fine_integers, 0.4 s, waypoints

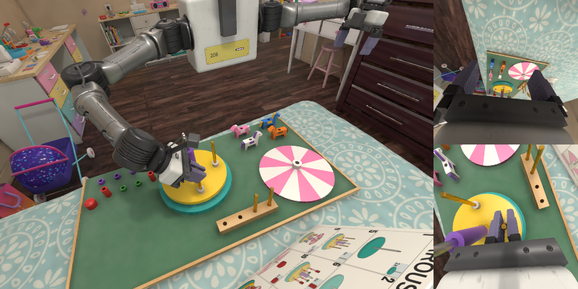R 593 -311 137, 11 66 -74, 99 -17 0, 9. L 419 321 291, 1 -24 -97, 100 4 0, 94. Base. Camera 926 -345 542, -70 20 -68, 36 93 -9
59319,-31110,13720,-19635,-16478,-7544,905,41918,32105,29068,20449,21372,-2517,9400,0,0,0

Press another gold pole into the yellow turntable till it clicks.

59274,-31144,14303,-19630,-16604,-7485,2405,41892,32063,29036,20447,21373,-2520,9400,-58,1,-1
